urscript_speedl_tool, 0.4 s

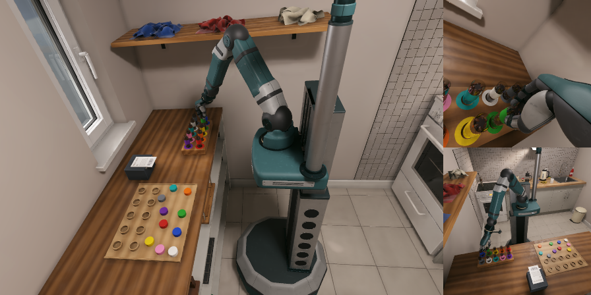R -189 742 1234, -2 100 1, -60 -2 80, 20, tips 15 29 124, 21 64 126, 4 64 125. Base. Camera 870, -6 62 78, 100 10 0

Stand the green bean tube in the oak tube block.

speedl(in_tool([0.000, -0.001, 0.054, 0.00, 0.00, 0.00]), a=5)
rq_move(240)
set_thumb([0.000, 0.000, 0.000])
set_index([0.000, 0.000, 0.000])
set_middle([0.000, 0.000, 0.000])
set_base([0.000, 0.000, 0.000])
